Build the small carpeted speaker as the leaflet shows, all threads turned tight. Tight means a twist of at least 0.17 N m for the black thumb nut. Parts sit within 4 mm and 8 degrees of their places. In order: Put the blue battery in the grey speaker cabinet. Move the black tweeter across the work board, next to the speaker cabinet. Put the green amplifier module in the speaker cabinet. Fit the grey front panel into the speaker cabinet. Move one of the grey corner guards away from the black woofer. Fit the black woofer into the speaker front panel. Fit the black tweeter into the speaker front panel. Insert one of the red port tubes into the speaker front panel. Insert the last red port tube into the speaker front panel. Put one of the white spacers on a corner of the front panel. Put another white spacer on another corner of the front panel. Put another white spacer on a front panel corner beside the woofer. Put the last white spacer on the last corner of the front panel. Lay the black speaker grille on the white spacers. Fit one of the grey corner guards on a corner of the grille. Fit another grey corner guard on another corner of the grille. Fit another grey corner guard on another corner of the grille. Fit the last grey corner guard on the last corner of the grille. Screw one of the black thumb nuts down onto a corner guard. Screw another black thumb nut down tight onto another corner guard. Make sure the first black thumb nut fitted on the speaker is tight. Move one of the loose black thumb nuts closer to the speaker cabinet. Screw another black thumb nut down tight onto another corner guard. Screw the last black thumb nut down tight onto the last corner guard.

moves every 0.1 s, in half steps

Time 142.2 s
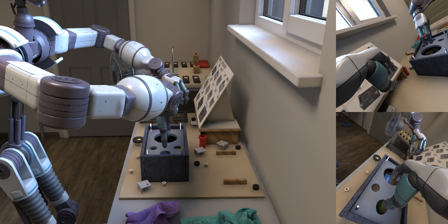C522 R491648545501600500501500600081t521507653i534609655m509609655e433567429 L509641632531588465442547566034t521470653i534415654m509414655e392571731

R511470449506512500500
R518462420515520500500
R520466402519528499500e414500431
R523474390524534496500e400502428
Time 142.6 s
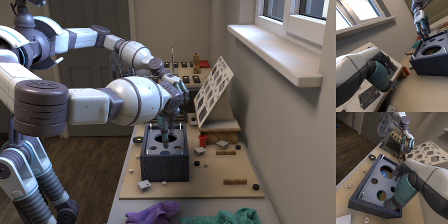C522 R494641531502600508514492599081t521507653i534609655m509609655e420567417 L509641633531588465442547566034t521470653i534415654m509414655e392571731

R524480388524538494500e393508432
R522492386525540492500e393516440
R524494386525542490500e392512446
R522502386526540488500e398512456
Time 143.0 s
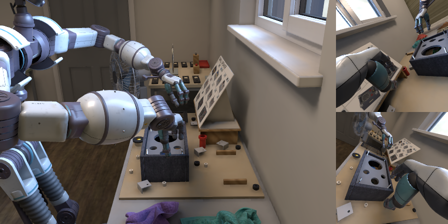C522 R500638508512596524540473587081t521507653i534609655m509609655e398569404 L509641633531588465442547566034t521470653i534415654m509414655e392571731

R522506388524538487500
R523510392519534488500
R520516402515528489500
R517514422509520490500
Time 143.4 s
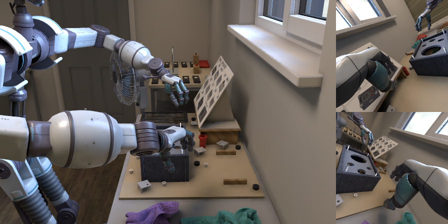C522 R505639485527590534557457570081t521507653i534609655m509609655e381572399 L509641632531588465442547566034t521470653i534415654m509414655e392571731

R512510443506514493500
R507506471
hold
hold
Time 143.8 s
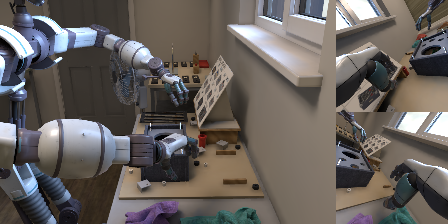C522 R507641478532588535560453565081t521507653i534609655m509608655e377573398 L509641632531588465442547566034t521470653i534415654m509414655e392571731

hold
R500500500
B502495500
B504487500
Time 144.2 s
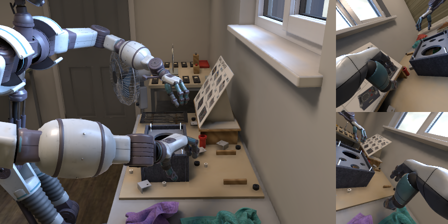C522 R507640477532588534560453565081t521507653i534609655m509608655e377573397 L509641632531588465442547566034t521470653i534415654m509414655e392571730

B507478500
B509473500
B510471500
B508474500
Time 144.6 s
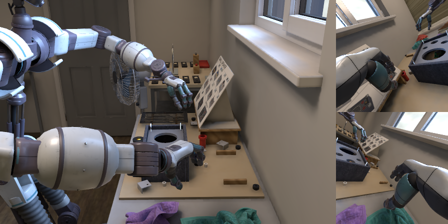C522 R511641465532588534560453565081t521507653i534609655m509608655e381573387 L513641619531588465442547566034t521470653i534415654m509414655e395571720

B506480500
B504489500
hold
hold
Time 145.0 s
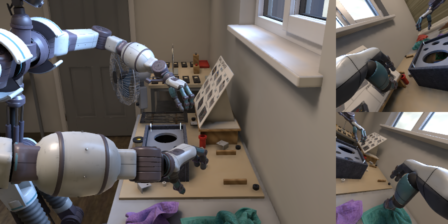C522 R512641461532588534560453565081t521507653i534609655m509608655e383573381 L515641616531588465442547566034t521470653i534415654m509414655e397570714

hold
hold
hold
hold
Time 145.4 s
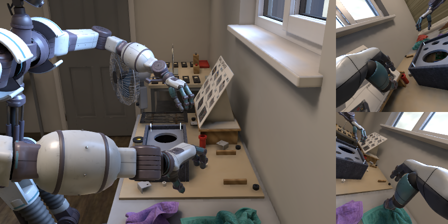C522 R512641461532588534560453565081t521507653i534609655m509608655e383573381 L514641616531588465442547566034t521470653i534415654m509414655e397571715

hold
hold
hold
B496498500
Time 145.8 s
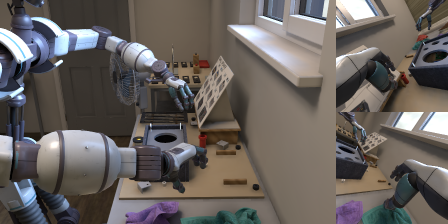C522 R512641461532588534560453565081t521507653i534609655m509608655e383573381 L514641616531588465442547566034t521470653i534415654m509414655e397570715

B485493500
B473488500
B467486500
B473489500
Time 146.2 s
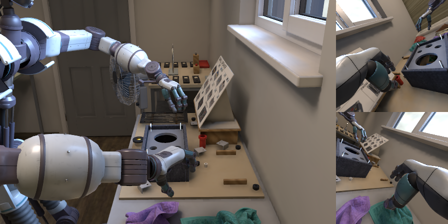C522 R501640456532588534560453565081t521507653i534609655m509608655e374573377 L503641611531588465442547566034t521470653i534415654m509414655e388571711

B487494500
hold
hold
hold
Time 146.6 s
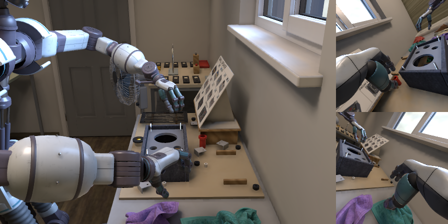C522 R501642456531589534560454565081t521507653i534609655m509608655e370573376 L503642611531589465441547566034t521470653i534415654m509414655e384570709

hold
hold
hold
hold
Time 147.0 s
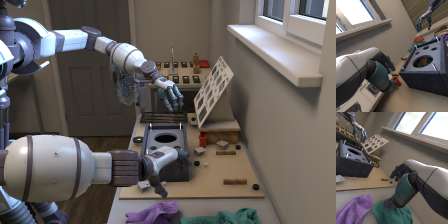C522 R499640455532588534560453565081t521507653i534609655m509608655e370573376 L501640610531588465442547566034t521470653i534415654m509414655e384570709

hold
hold
L497502503500498502500i500499500
L480508522501492513500t500504500i500496500m500496500e488486505
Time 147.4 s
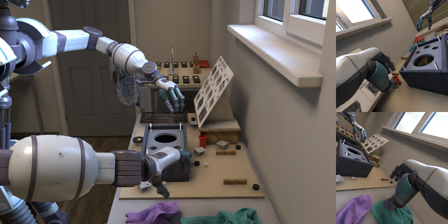C522 R500641456532588534560453565081t521507653i534609655m509608655e370573376 L502642611530589465440546566035t521470653i534414654m509414655e384570709

L471520542501484527500t500507500i500492500m500493500e484470508
L482528555500474535500t500510500i500490500m500490500e490462506
L496534559499468537500t500508500i500492500m500492500
L504532559499466537500
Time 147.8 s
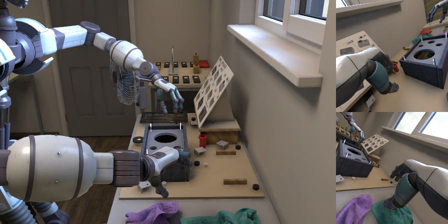C522 R500641456532588534560453565081t521507653i534609655m509608655e370573376 L497648623514594468419529552055t521479653i534404654m509404655e382564710

L510526550501464531500
L512522542500462525500
L516520537499460520500t500501500e502502499
L517518531498458518500e496522501
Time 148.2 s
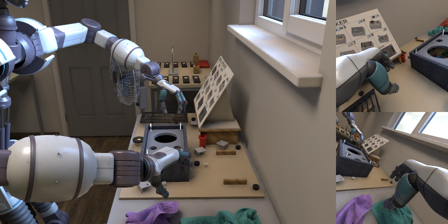C522 R500640456532588534560453565081t521507653i534609655m509608655e370573376 L500653632505595469404513526057t521481653i534403654m509403655e383560710

L517518529497456514500e493530502
L518516527497454512500e493534502
L520516526496448509500e494540500
L523512524496442507500
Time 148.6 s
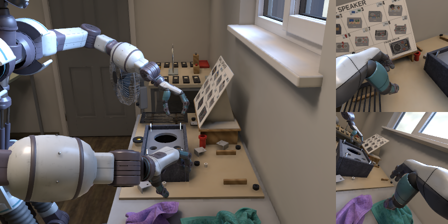C522 R500640456532588534560453565081t521507653i534609655m509608655e370573376 L504656638508595468401505491058t521481653i534403654m509403655e382567710

L523516524497436505500
L523516524497432503500
L526514521498430501500
L526512519498428501500
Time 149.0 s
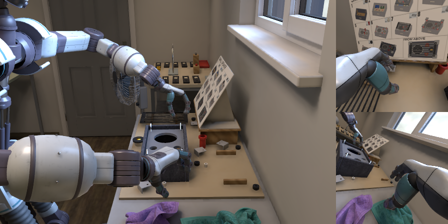C522 R500641456532588534560453565081t521507653i534609655m509608655e370573376 L510659644520594472417501445058t521481653i534403654m509403655e386572708

L525514516498428501500e559522471
L525514515500428502500e568520465
L528512513501430502500e575524457
L528514511501430502500e578528451
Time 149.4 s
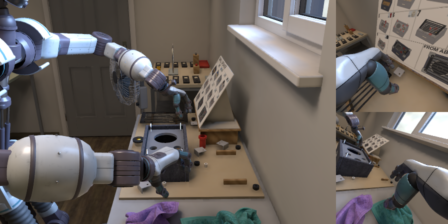C522 R500640456532588534560453565081t521507653i534609655m509608655e370573376 L516662648531594484455500411058t521481653i534403654m509403655e399577701

L530512512502430500500e579526446
L529516509501434502500e579528441
L527510507501446502500e564524448
L522510503501460502500e549518459
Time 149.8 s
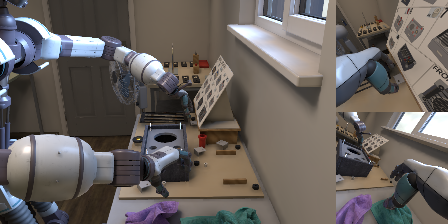C522 R500641456532588534560453565081t521507653i534609655m509608655e370573376 L522664651535594499497500400058t521481653i534403654m509403655e414582691

L512508503501476502500
L506500501
L502500500500496500500
hold
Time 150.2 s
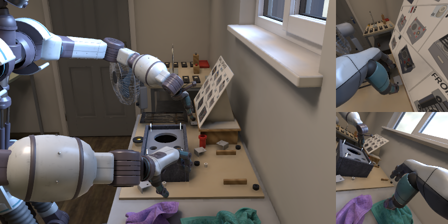C522 R500640456532588534560453565081t521507653i534609655m509608655e370573376 L523664651534594502505500400058t521481653i534403654m509403655e418583687

R500502500
L500500498
hold
hold
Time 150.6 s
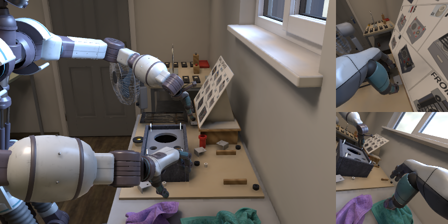C522 R500641456532588534560453565081t521507653i534609655m509608655e370573376 L523665651534594502505500400058t521481653i534403654m509403655e418584687

L506518500500502500500
L513536497
L515544498
L515538498
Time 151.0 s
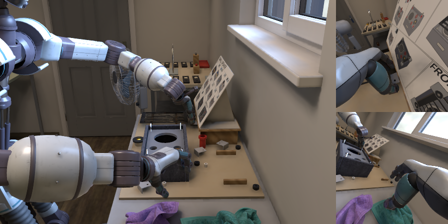C522 R500641456532588534560453565081t521507653i534609655m509608655e370573376 L526671651534594501504500400058t521481653i534403654m509403655e420587685

L513532499500500500500
L508528500e509506490
L504516499
L502504500
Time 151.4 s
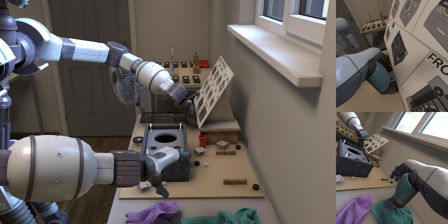C522 R500641456532588534560453565081t521507653i534609655m509608655e370573376 L527676651534594501504500400058t521481653i534403654m509403655e422589683

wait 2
Lt500498500i500501500m500502500
Lt500495500i500505500m500505500
Lt500495500m500505500
Lt500495500i500505500m500505500
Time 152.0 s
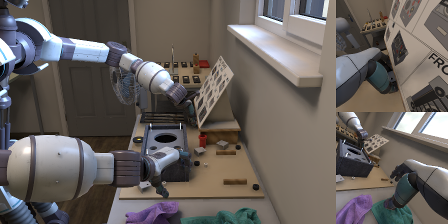C522 R500641456532588534560453565081t521507653i534609655m509608655e370573376 L527676651534594501504500400050t521478653i534407654m509407655e422589683

Lt500496500i500504500m500505500
Lt500496500i500504500m500505500
L500500500500502500500t500496500i500504500m500505500
Lt500496500i500504500m500505500
